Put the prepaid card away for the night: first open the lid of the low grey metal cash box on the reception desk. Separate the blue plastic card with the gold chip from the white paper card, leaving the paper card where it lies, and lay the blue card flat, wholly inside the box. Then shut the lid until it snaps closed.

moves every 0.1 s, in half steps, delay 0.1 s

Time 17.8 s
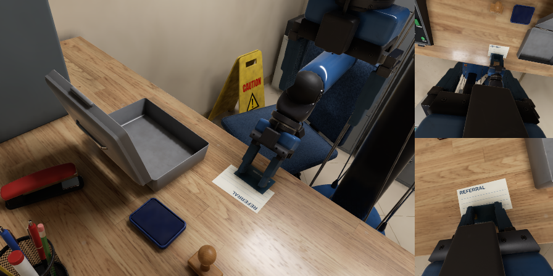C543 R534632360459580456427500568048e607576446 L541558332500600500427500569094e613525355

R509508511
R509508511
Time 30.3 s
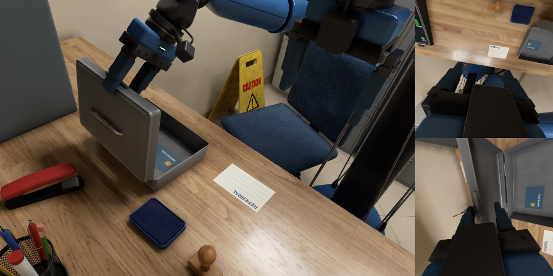C543 R464584369444575465553564556048e563556425 L541558332500600500427500569094e613525355

R553528558486492500500
R551532555487492502500
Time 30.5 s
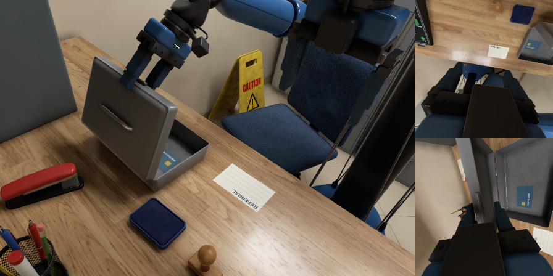C543 R470587376446574460551567554047e569562431 L541558332500600500427500569094e613525355

R549538551483492504500
R547544548481492508500
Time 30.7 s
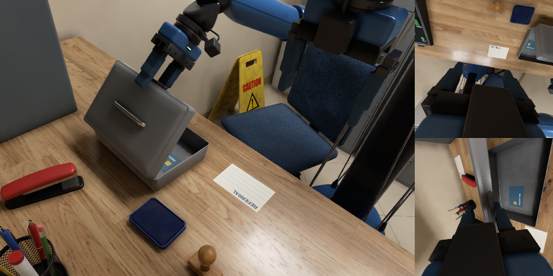C543 R475591381446571454549570552047e576567437 L540558332500600500427500569094e613525355

R541552543481492511500
R533558535482494509500
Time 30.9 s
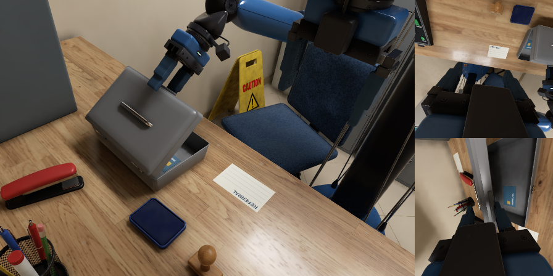C543 R480596387446565447545576548047e584571443 L541558332500600500427500569094e613525355

R526560528487496506500
R521558520493498504500
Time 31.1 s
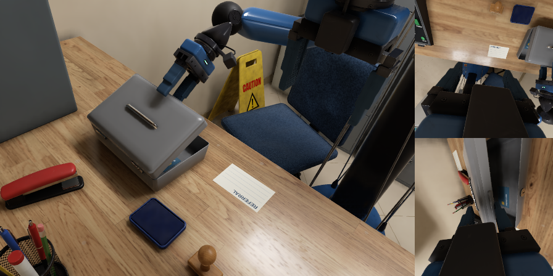C543 R483603390445560442541580543048e591573446 L541558332500600500427500569094e613525355

R514550514
R509540511498500501500
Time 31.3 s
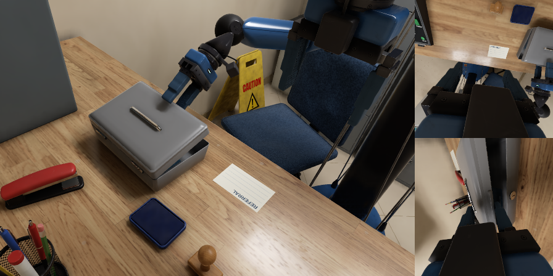C543 R485610392444558441540581542048e595574448 L541558332500600500427500569094e613525355

R507530507
R507526507
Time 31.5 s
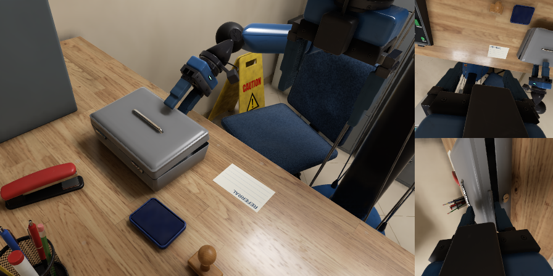C543 R486614393444558440540582542048e596574449 L541558332500600500427500569094e613525355

R508524509
R509518511
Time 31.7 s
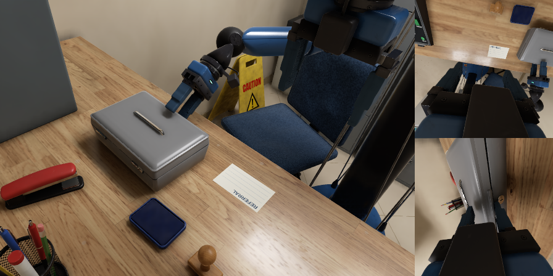C543 R487617394444558440540582541047e596575449 L541558332500600500427500569094e613525355

R510518508
R504516502
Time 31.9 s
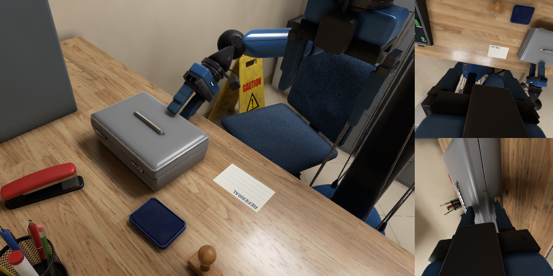C543 R488619395444558440540582542047e597575449 L541558332500600500427500569094e613525355

R500510500
hold
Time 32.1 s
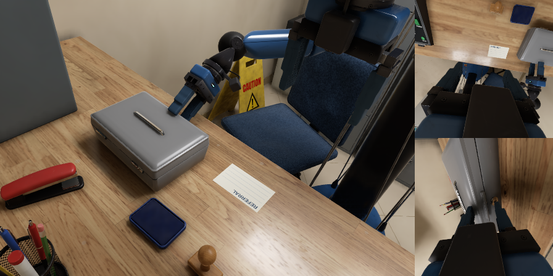C543 R488619395443557440539582541048e598575449 L541558332500600500427500569094e613525355

R500508500502500499500
hold
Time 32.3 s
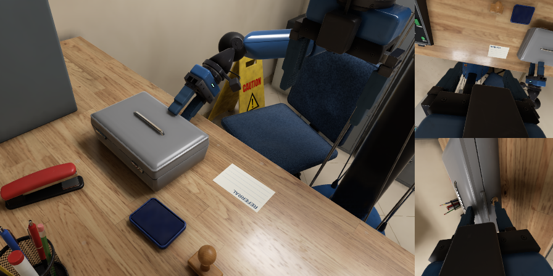C543 R488619395443556440539583541048e598575449 L541558332500600500427500569094e613525355

R504506502502500499540
R516494516503500498540
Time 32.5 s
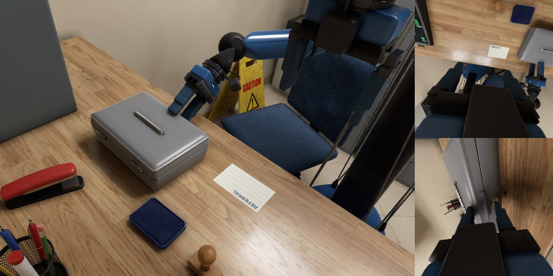C543 R488619395443556440539583541048e598575449 L541558332500600500427500569094e613525355

R530476530502500496540
R533450535504500495536
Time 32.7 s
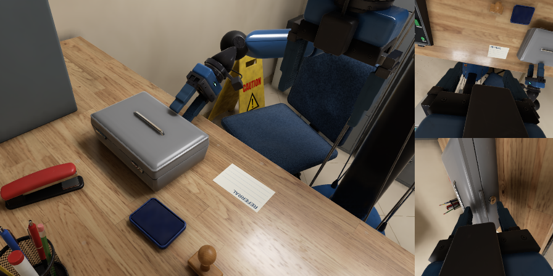C543 R490618398444557441539582542065e600575450 L540558332500600500427500569094e613525355

R535432534507500493500
R534422533509500492500
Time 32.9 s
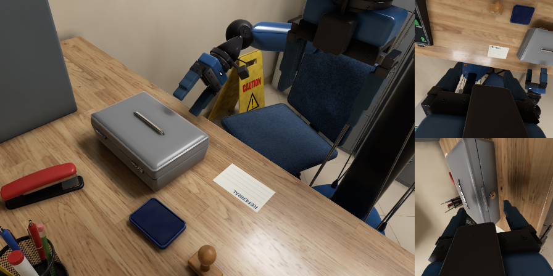C543 R494612402445560442541580543088e604576451 L541558332500600500427500569094e613525355

R531422532509500492500
R528424532509500492500
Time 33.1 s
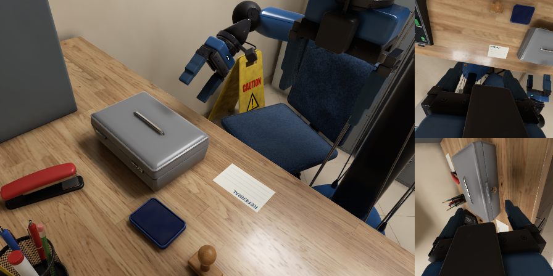C543 R498603405447563444544578546094e606576452 L541558332500600500427500569094e613525355

R526428528509500492500
R517454518
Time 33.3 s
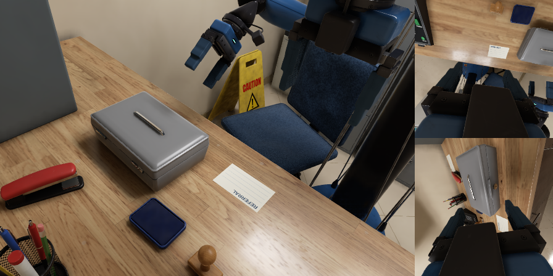C543 R501595409448567446546575548094e607576452 L541558332500600500427500569094e613525355

hold
hold
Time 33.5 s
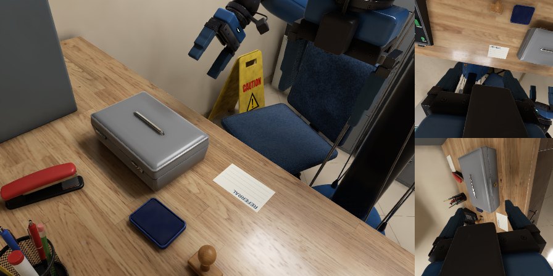C543 R502591410449568447547573549094e607576452 L541558332500600500427500569094e613525355

hold
hold
hold
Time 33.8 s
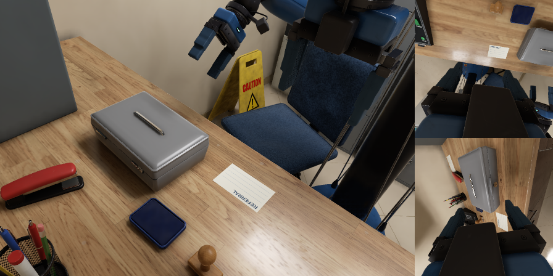C543 R502591410449568447547573549094e607576452 L541558332500600500427500569094e613525355

R500498500
hold
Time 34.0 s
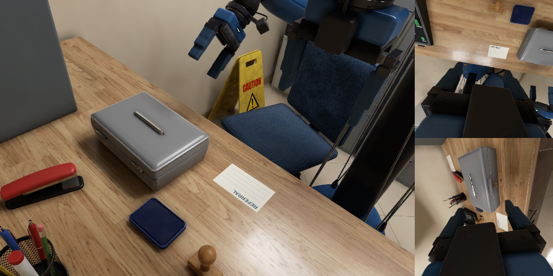C543 R502591410449568447547573549094e607576452 L541558332500600500427500569094e613525355

R500498500
hold
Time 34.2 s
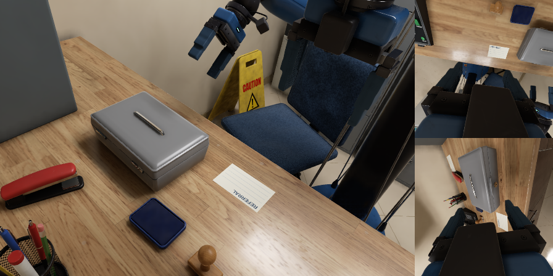C543 R502591410449568447547573549094e607576452 L541558332500600500427500569094e613525355

hold
hold
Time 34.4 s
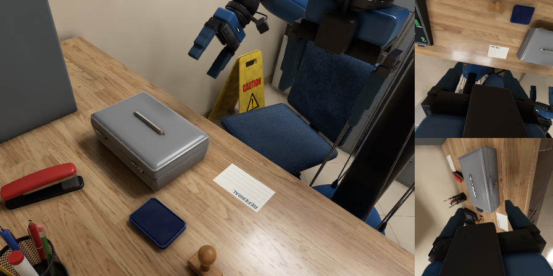C543 R502591410449568447547573549094e607576452 L541558332500600500427500569094e613525355

hold
hold
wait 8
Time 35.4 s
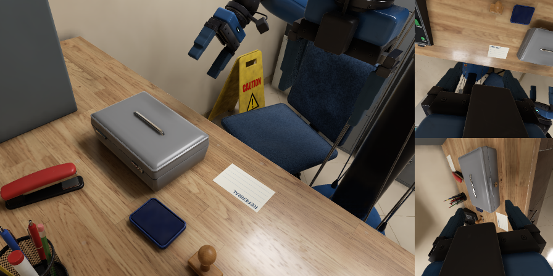C543 R502591410449568447547573549094e607576452 L541558332500600500427500569094e613525355

hold
hold
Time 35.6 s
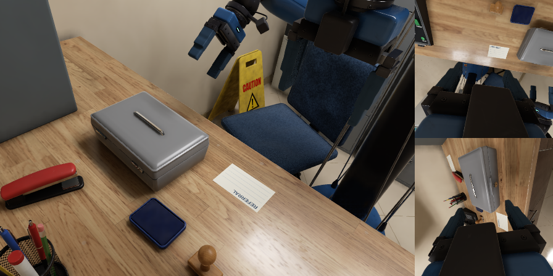C543 R502591410449568447547573549094e607576452 L541558332500600500427500569094e613525355

done
